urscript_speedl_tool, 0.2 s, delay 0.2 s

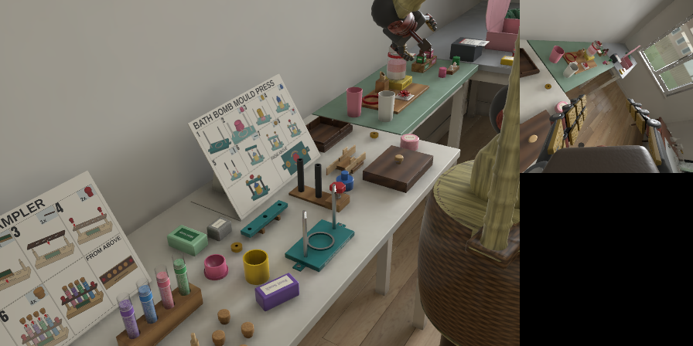R 403 426 1386, 47 49 73, 69 -72 4, 81. Base. Camera 820, -4 51 86, 100 8 0

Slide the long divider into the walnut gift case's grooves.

speedl(in_tool([0.083, -0.108, 0.024, 0.66, -0.17, -1.31]), a=5)
rq_move(211)
set_base([0.000, 0.000, 0.00])
